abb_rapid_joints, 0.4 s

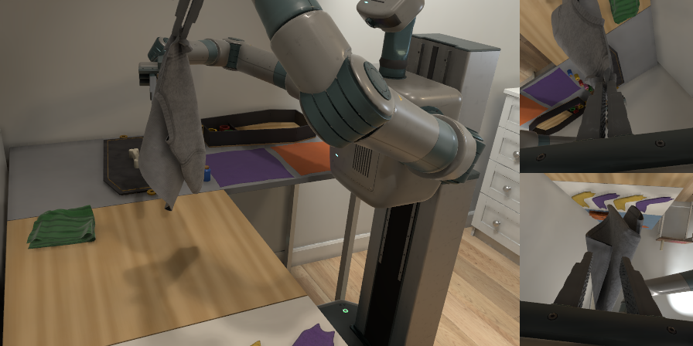R joints 98 77 -88 115 -27 45 -61, 538 -227 1063, 21 94 -28, -97 22 0, 40. L joints 113 24 -56 83 -65 96 -35, 561 11 1278, 11 -60 -79, 92 -24 31, 4. Torso joints 555. Base. Camera 804 915 1423, -38 -82 -42, -92 40 6
T_ROB_R: MoveAbsJ [97.7,76.8,-88.0,114.9,-26.6,45.2,-60.8], vmax, fine, tool0;
T_ROB_R: g_MoveTo 39.9;
T_ROB_L: MoveAbsJ [113.0,23.7,-55.7,82.6,-65.2,95.9,-34.6], vmax, fine, tool0;
T_ROB_L: g_MoveTo 4.5;
Set_torso [554.6];
Set_base [0.0,0.0,0.0];

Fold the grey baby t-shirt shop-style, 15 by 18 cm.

T_ROB_R: MoveAbsJ [96.4,76.0,-87.8,114.3,-25.6,45.3,-63.2], vmax, fine, tool0;
T_ROB_L: MoveAbsJ [114.6,21.1,-56.1,80.8,-66.6,100.8,-46.4], vmax, fine, tool0;
T_ROB_L: g_MoveTo 0.0;
